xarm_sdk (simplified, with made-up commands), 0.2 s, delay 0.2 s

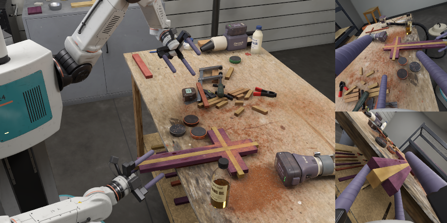R 442 272 18, -3 100 0, 0 0 100, 89. L 322 600 242, 90 -27 -34, -30 -95 -5, 116. Camera 1119 -342 860, -58 59 -56, 72 69 -1
right.set_servo_cartesian([442.3, 272.4, 17.7, 89.8, -0.2, -178.4])
right.set_gripper_position(652)
left.set_servo_cartesian([322.0, 599.7, 242.2, -171.4, -69.7, -25.6])
left.set_gripper_position(850)

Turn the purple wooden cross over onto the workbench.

right.set_servo_cartesian([443.8, 293.1, 17.6, 90.1, -0.1, -178.4])
right.set_gripper_position(380)
left.set_servo_cartesian([321.6, 599.2, 242.6, -171.1, -69.7, -25.9])
